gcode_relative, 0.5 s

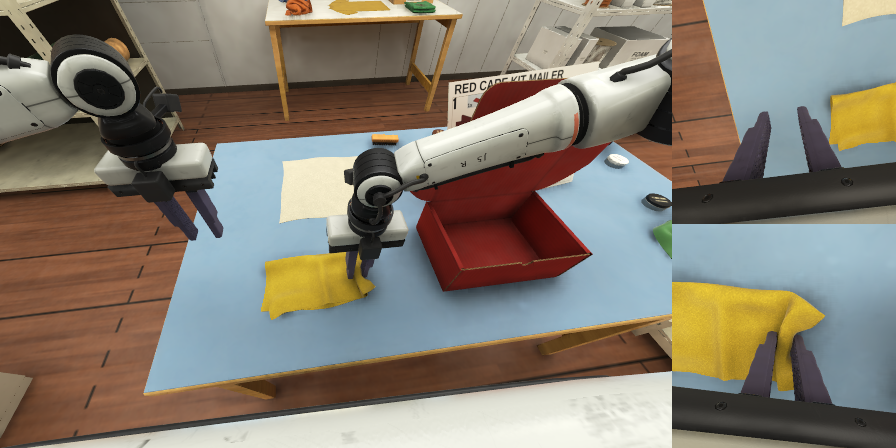R 386 -77 13, 0 3 -100, 3 -100 -3, 19. L 437 207 128, 0 0 -100, 4 -100 0, 35. Base. Head -6 52. Camera 144 -7 488, 62 -6 -78, -10 -100 0

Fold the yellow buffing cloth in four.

T1 G91 G1 X-0.5 Y5.9 Z0.8 A0.4 B0.0 C-0.1 S5.6
